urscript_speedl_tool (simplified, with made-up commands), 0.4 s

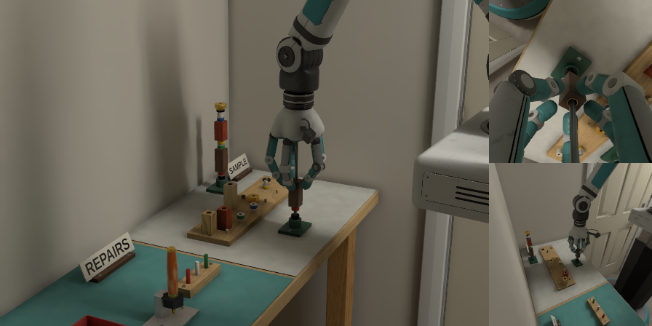R 101 575 1516, -1 100 -3, -70 2 71, 32, tips 0 -24 146, 23 -8 147, 14 19 147, -14 19 147, -22 -7 147. Camera 683, 0 34 94, 100 0 0

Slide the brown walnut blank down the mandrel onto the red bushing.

speedl(in_tool([0.014, -0.003, -0.008, -0.03, -0.08, -0.09]), a=5)
rq_move(213)
set_thumb([0.000, 0.011, 0.000])
set_index([-0.012, 0.005, 0.000])
set_middle([-0.007, -0.008, 0.000])
set_ring([0.006, -0.006, 0.001])
set_little([0.009, 0.002, 0.001])
